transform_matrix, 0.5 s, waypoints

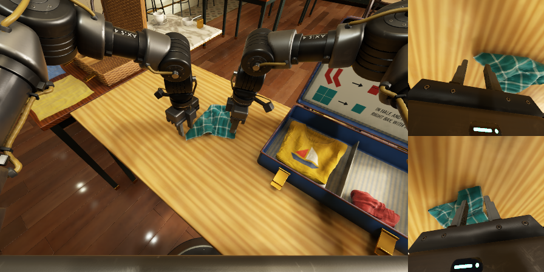R 557 -109 66, 1 9 -100, -98 19 1, 37. L 541 68 65, 0 -1 -100, 78 -63 0, 38. Base. Head 0 52. Camera 125 0 556, 61 0 -79, 0 -100 0
right matrix: -0.192 -0.981 0.010 0.557 -0.977 0.192 0.090 -0.109 -0.090 0.008 -0.996 0.066; gripper: 0.037
left matrix: 0.631 0.776 -0.004 0.541 0.776 -0.631 -0.010 0.068 -0.010 0.003 -1.000 0.065; gripper: 0.038
base: 0.000 0.000 0.000
head: 0.001 0.909

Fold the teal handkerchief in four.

right matrix: -0.191 -0.981 0.013 0.558 -0.978 0.192 0.085 -0.108 -0.086 0.003 -0.996 0.014
left matrix: 0.700 0.714 0.003 0.541 0.714 -0.700 0.002 0.065 0.003 0.001 -1.000 0.015
